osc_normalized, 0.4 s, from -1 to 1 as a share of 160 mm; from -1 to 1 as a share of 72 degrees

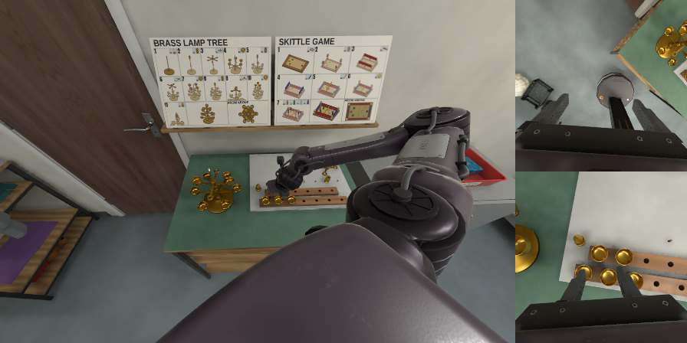R 394 -379 122, 38 -16 -91, -39 -92 0, 52. L 416 231 503, 0 0 -100, 0 -100 0, 110. Base. Head -39 50. Camera 115 -49 753, 50 -40 -77, -62 -78 0

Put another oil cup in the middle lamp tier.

[-0.285, -0.308, -0.224, -0.003, -0.003, -0.088, 0.05, -0.002, -0.001, 0.001, 0.000, 0.000, 0.000, -1.00, 0.000, 0.000, 0.000, 0.000, 0.000]
